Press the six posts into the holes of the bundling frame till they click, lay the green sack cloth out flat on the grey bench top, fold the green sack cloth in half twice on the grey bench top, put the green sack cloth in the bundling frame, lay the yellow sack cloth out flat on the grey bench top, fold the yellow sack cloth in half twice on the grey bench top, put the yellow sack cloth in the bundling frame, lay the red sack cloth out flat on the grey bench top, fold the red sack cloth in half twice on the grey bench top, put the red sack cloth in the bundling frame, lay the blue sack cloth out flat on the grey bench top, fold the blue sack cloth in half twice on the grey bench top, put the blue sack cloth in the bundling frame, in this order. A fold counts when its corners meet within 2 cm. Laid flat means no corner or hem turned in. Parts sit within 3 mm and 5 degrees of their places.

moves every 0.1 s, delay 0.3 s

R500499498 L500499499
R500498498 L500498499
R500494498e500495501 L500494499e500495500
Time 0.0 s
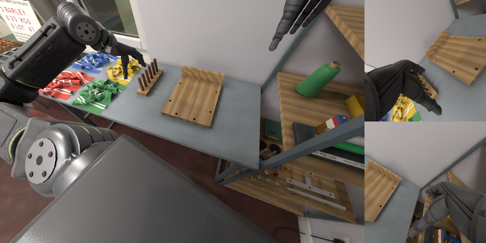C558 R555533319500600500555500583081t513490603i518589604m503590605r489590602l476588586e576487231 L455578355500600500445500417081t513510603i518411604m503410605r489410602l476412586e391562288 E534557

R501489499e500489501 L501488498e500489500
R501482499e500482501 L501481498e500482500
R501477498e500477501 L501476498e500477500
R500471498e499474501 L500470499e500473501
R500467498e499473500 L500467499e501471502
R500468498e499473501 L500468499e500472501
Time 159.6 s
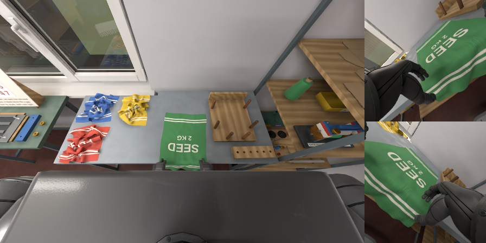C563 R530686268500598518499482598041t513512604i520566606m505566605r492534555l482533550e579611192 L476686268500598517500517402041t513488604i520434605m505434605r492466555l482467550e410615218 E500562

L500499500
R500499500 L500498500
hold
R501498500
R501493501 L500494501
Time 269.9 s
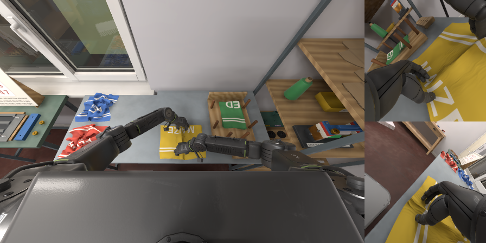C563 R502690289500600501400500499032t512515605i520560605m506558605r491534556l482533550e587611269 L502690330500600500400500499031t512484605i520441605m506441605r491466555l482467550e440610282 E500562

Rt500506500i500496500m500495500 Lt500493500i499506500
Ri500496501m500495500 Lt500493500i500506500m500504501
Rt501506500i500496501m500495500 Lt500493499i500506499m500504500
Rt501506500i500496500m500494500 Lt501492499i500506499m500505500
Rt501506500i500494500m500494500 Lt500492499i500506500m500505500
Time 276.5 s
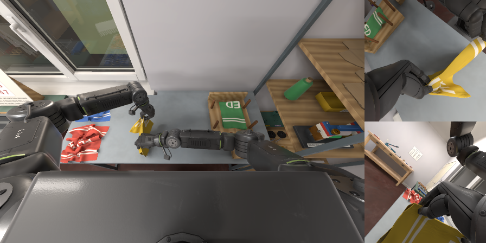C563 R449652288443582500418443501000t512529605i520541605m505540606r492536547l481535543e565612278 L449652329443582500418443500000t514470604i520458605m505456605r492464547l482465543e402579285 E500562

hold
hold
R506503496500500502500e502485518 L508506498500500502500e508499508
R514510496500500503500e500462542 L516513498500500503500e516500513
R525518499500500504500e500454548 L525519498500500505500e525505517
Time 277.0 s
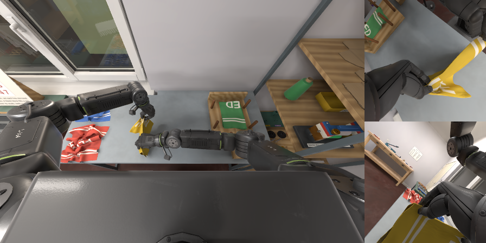C563 R450652288443582500418443501000t512529605i520541605m505540606r492536547l481535543e565612278 L450651329443582500418443500000t514470604i520458605m505456605r492464547l482465543e402579286 E500562

R536525501500501505500e503460538 L534523499501500506500e535508521
R544525499500500505500 L541524499501500506500e542509523
R549521497500499503500 L548521498e544510521
R552516497500499500500 L551516498501500500500e543512516
R553511497500499497500 L553511498501500497500e541513512
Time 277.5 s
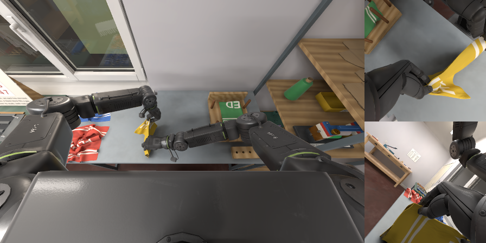C563 R460659287438578501422438501000t512529605i520541605m505540606r492536547l481535543e567599291 L460659328438578500422438500000t514470604i520458605m505456605r492464547l482465543e413581292 E500562

R553509498500499496500 L553509499500500496500
R552510498500500496500 L553510499500500496500
R551513499500500495500e533491492 L552513499500500495500
R550517498500500493500e532494489 L551516499501500492500
R549520498500500491500e527494490 L550519498501500490500
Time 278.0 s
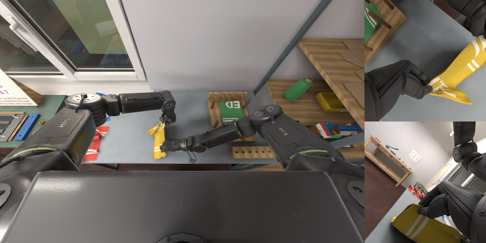C563 R481665287440580501420440500000t512529605i520541605m505540606r492536547l481535543e579593292 L481665328439579500421439500000t514470604i520458605m505456605r492464547l482465543e430586298 E500562

R547523498500500490500e522494491 L547522498501500489500
R546525499500499489500e519495492 L546525498501500489500
R545526499499499488500e518496491 L545526499501500488500
R545526499499500487500e516497491 L545526499501501487500
R545526499500500486500 L544526499501501485500
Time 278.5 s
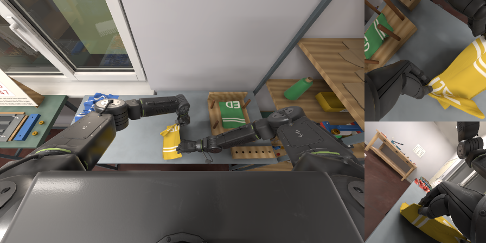C563 R502674287449586501414449500000t512529605i520541605m505540606r492536547l481535543e591591287 L502674328449586499414449500000t514470604i520458605m505456605r492464547l482465543e447593297 E500562

R541524499500500484500 L541524499501500484500
R534520499500500484500 L533520499501500484500
R524514499500500486500 L523514499501500486500
R513507499500500491500 L512508499501500490500
R505502499500500495500
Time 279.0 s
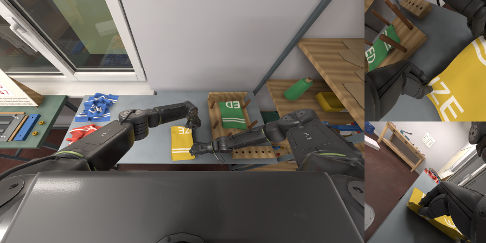C563 R519684287466594500406466500000t512529605i520541605m505540606r492536547l481535543e596589285 L519684328465594499406465500000t514470604i520458605m505456605r492464547l482465543e460598292 E500562

R500500499
hold
L498499499501500500500
hold
hold
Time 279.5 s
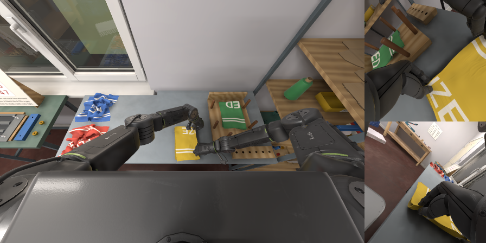C563 R524687287476597500403476501000t512529605i520541605m505540606r492536547l481535543e598588284 L524687328475597500403475500000t514470604i520458605m505456605r492464547l482465543e465601288 E500562

L499499499
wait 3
R497500500
L498499499
hold
hold
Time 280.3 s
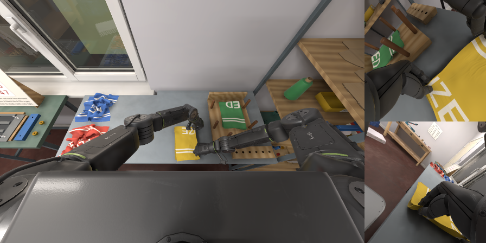C563 R524687287476597500403476500000t512529605i520541605m505540606r492536547l481535543e597588285 L524687328475597500403475500000t514470604i520458605m505456605r492464547l482465543e464601288 E500562

hold
hold
R501499499m499490494 L501498499
R502499499t501511496i500501500m500500498r500499501l500500501 L502498499t500491497i499502499m500500498r500500501l500500501
R503498499t500490500i503522503m501520501r500498505l500499502 L503497499t499506500i501487501m501488501r500501503l500501503
R503498499t500476499i501530501m501529500l501498506 L503497499t499516501i501479501m501481501r500502507l501503505
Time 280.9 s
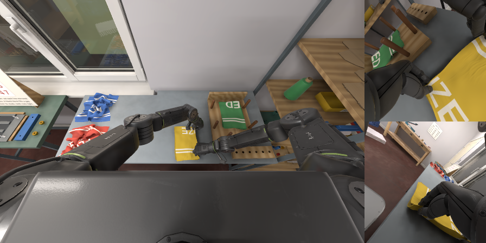C563 R524687287476597500403476500000t512529605i520541605m505540606r492536547l481535543e597588285 L524687328475597500403475500000t514470604i520458605m505456605r492464547l482465543e464601288 E500562

R503498499t500472500i500528500m500531499l501499504 L503497499t499519501i500479499m501481500r500501504l501502505
R503498499t500481499i498515498m500519499r500500502 L503498499m500488500
R503498499i499508498m500509499r500500502l500500501 L503498499t500505500r500500502l500500502
R503496499l500500501 L503496499i500498500
R504487498r500500502l500500501 L503485498l500500501
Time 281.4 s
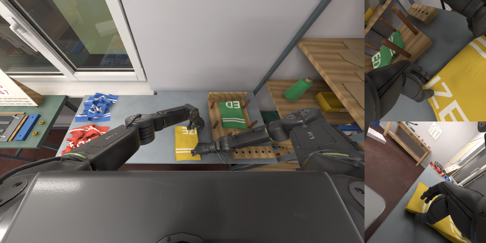C563 R525686287476597500403476500051t512508605i521570607m505571606r492534552l482534548e598587285 L526687328475597500403475500035t513484604i520438606m506437605r492466553l482467548e466601288 E500562

R505477496r500500502l500500501 L500475497r500500502
R507472490500500499500 L491472493500496499500r500500501
R509472484500500498500 L480477488501492497500
R509478480500500497500l500499501 L469485484501486495500
R509483478500500496500 L462491480502481494500
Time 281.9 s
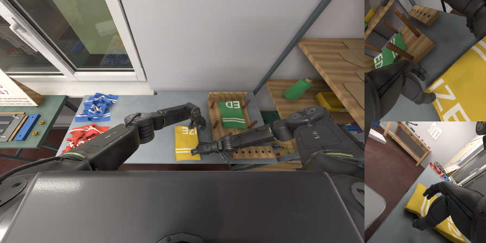C563 R527683286476597500403476500060t512503604i520575605m506576605r492534554l482534549e601584284 L527683328475597501403475500041t513487604i520434605m505434605r492466555l482467550e464600290 E500562

R509486476500499496500 L457495478502478493500
R510486474500499496500 L454495476502478493500
R511485472500500496500 L452496475502478493500
R512485471500500495500 L451496475502477493500
R512484470500500495500 L451496475502477493500
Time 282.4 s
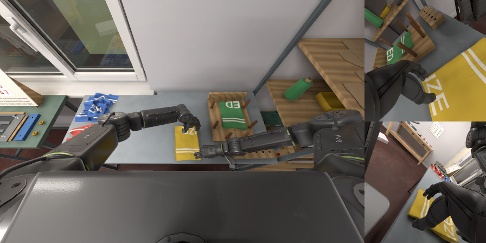C563 R532673278481598500402481500060t512503604i520575605m506576605r492534555l482533550e612579275 L514676321482598499404482477041t513487604i520434605m505434605r492466555l482467550e434602288 E500562

R512485470500500495500 L451496475502477493500
R512485471500500496500 L452497476502478493500
R511486473500500496500 L455497477502479493500
R509488478500500497500 L461498480502482495500
R507491482500500497500 L470499484502486496500
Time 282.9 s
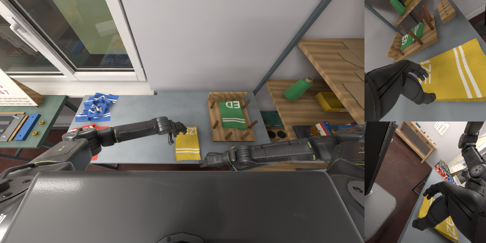C563 R537667268487599500401487500060t512503604i520575605m506576605r492534555l482533550e620577265 L497675313492600498414492449041t513487604i520434605m505434605r492466555l482467550e415605275 E500562

R504495489 L481500490
hold
hold
hold
L499500499
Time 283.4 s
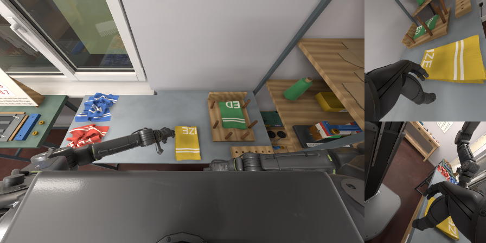C563 R541663259491600501400491500060t512503604i520575605m506576605r492534555l482533550e625574256 L482674306500600500429500430041t513487604i520434605m505434605r492466555l482467550e401605259 E500562

hold
hold
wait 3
L510503497500497500500
L521506494500495500500
L535510491500493500500e529525496
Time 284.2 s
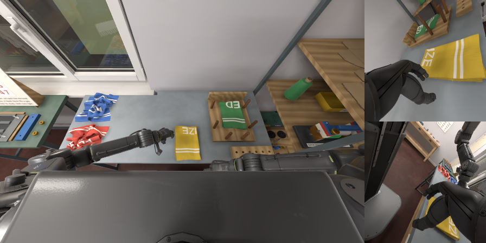C563 R541663259491600501400491500060t512503604i520575605m506576605r492534555l482533550e625574256 L481674305500600500429500430041t513487604i520434605m505434605r492466555l482467550e401604258 E500562

L544513488500491500500e538529495
L550514488501490500500
L552515487501490500500
L549518487501491500500
L543522488500492500500
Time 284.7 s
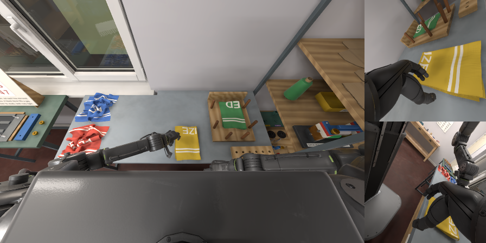C563 R541663259491600501400491500060t512503604i520575605m506576605r492534555l482533550e625574256 L493678303500600499435499424041t513487604i520434605m505434605r492466555l482467550e409611257 E500562

L528525492500494500500
L515525495
L504518498
L500510497
L499503491
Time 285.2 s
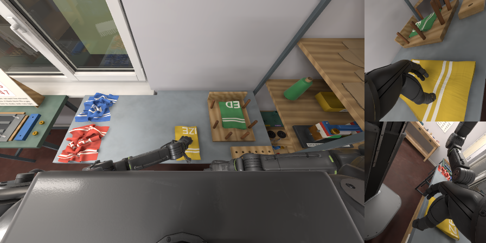C563 R541663259491600501400491500060t512503604i520575605m506576605r492534555l482533550e624574256 L511688299500600500445499417040t513487604i520434605m505434605r492466555l482467550e430623252 E500562

L499502482500501500500
L500502476t500501500
L500502472500502500500e494502487
L500502472m500501500e494501488
L499502474
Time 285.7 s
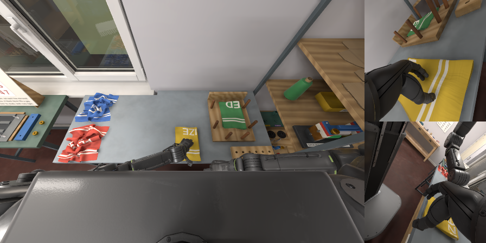C563 R541663259491600501400491500060t512503604i520575605m506576605r492534555l482533550e625574256 L511689295500600500445500417040t512486604i520434605m505433605r492466555l482467550e431623250 E500562

L499502482500501500500
L499500490t501502500
L498491495
L497480497t501503501
L490467499500499500500
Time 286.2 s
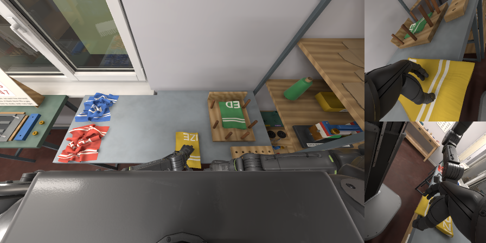C563 R541663259491600501400491500060t512503604i520575605m506576605r492534555l482533550e625574256 L512689286500600501443501418040t512486604i520434605m505433605r492466555l482467550e429624245 E500562

L481459499500497500500t500499500
R499499499 L471458499500494500500
L465462499500493500500
L466469499500493500500e470487496
L472476499500495500500
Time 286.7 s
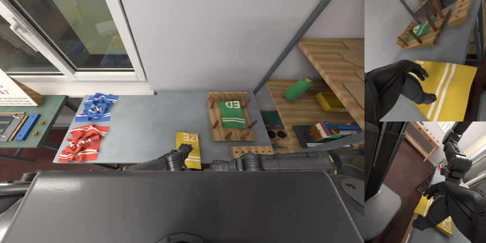C563 R541663259491600501400491500060t512503604i520575605m506576605r492534555l482533550e625574256 L507677286500600500446500416041t513488605i520434605m505434605r492466555l482467550e422622244 E500562

L482485499
hold
hold
L499499499500499500500
L499500499
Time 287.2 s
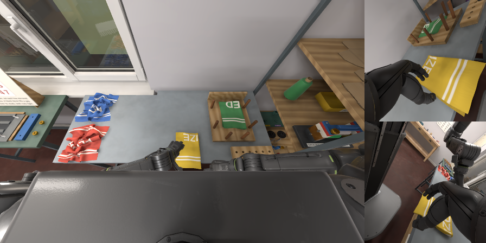C563 R541663259491600501400491500060t512503604i520575605m506576605r492534555l482533550e625574256 L497668286500600500451500413040t513487604i520434605m505434605r492466555l482467550e413618242 E500562

hold
hold
hold
L500497501499500499500e501501498
L501494504499500498500e503503493
L502491508498499495500e506505486
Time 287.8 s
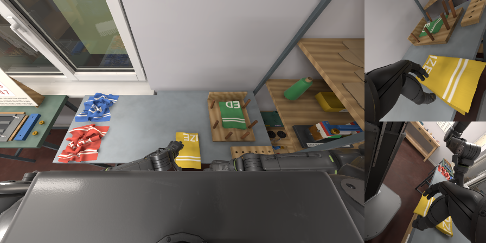C563 R541663259491600501400491500060t512503604i520575605m506576605r492534555l482533550e625574256 L497668286500600500452500412040t513487604i520434605m505434605r492466555l482467550e413618242 E500562

L501488512498499493500e508506479
L497485516497498491500e511507472
L489483520498496490500e512506465
L478482524500494489500e513505458
L465483525502492489500e514502453
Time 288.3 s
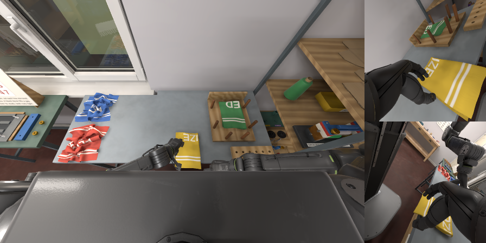C563 R541663259491600501400491500060t512503604i520575605m506576605r492534555l482533550e625574256 L497664290508600497453501412040t513487604i520434605m505434605r492466555l482467550e415619236 E500562

L450486523504490491500e515499448
L434489519506489494500e515495445
L421492512508487498500e515492444
L412494504509486502500e515488444
L407495495509485506500e514485447
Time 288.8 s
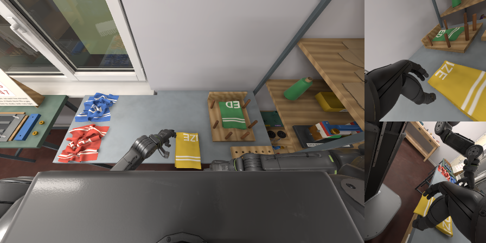C563 R541663259491600501400491500060t512503604i520575605m506576605r492534555l482533550e625574256 L483657300522597500463509407040t513487604i520434605m505434605r492466555l482467550e421620217 E500562

L408495487508486509500e514482451
L414495481507488511500e513482457
L425494478506490511500e511483464
L439494479504492511500e510485472
L457495484503494508500e507489480
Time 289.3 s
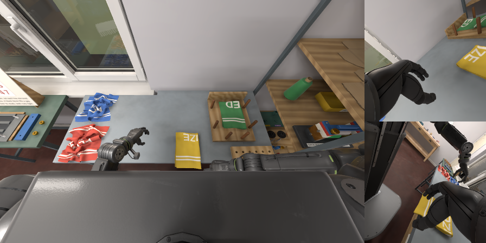C563 R541663259491600501400491500060t512503604i520575605m506576605r492534555l482533550e625574256 L446655299515598516481518404040t513487604i520434605m505434605r492466555l482467550e425614197 E500562

L475496490502496506500
hold
hold
hold
hold
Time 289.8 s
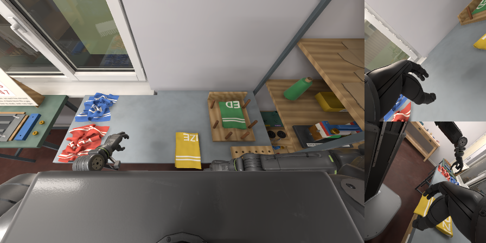C563 R541663259491600501400491500060t512503604i520575605m506576605r492534555l482533550e625574256 L428653293503598521486521403040t513487604i520434605m505434605r492466555l482467550e428609188 E500562

hold
hold
L500500500
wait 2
R500501499500499500500 L500500500
R499505499503495498500
R498514498509488496500e495513502
R495524498516479493500e490523503
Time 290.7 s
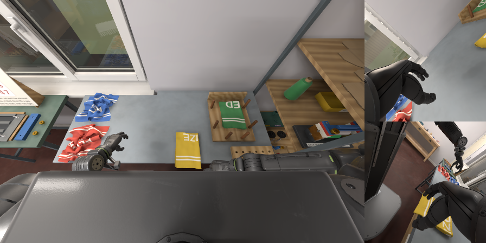C563 R541663259491600501400491500060t512503604i520575605m506576605r492534555l482533550e625574256 L428653293502598521486521403040t513487604i520434605m505434605r492466555l482467550e428609188 E500562

R490534498523471491500e484534503
R483541499531464489500e477545501
R473544501537460488500e471555494
R462543503543458487500e464562484
R453537503546460485500e457565471
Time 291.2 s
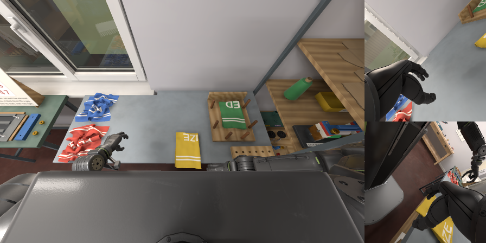C563 R539674259497597523405505469060t512503604i520575605m506576605r492534555l482533550e620584258 L428653293502598521487521403040t513487604i520434605m505434605r492466555l482467550e428610188 E500562

R447529502548464483500e452564456
R447519500547470479500e447560443
R452509496544477475500e445551432
R462500491539484471500e444539426
R473494486532490469500e446526424
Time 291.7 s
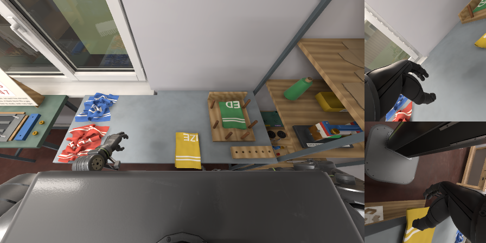C563 R520688262488566574440555442061t512503604i520575605m506576605r492534555l482533550e602610246 L428653293502598521486521403040t513487604i520434605m505434605r492466555l482467550e428610188 E500562

R485491481525495468500e450514428
R493490479518498469500e456505436
R499490479512499473500e463500447
R501491483507500479500e473497461
R502494489503500487500e483497476
